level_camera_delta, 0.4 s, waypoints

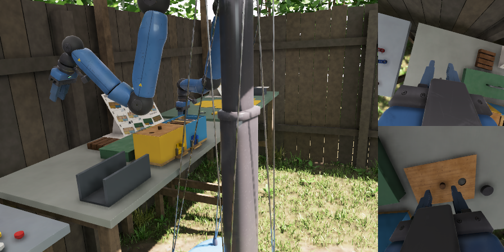R -64 440 1858, -8 100 4, 45 0 89, 50. L -535 162 1209, -49 85 21, 40 0 92, 32. Base. Camera 505, -1 25 97, 100 6 0

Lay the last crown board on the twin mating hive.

R502545504500501501500 L500500500500500500500 B500500500
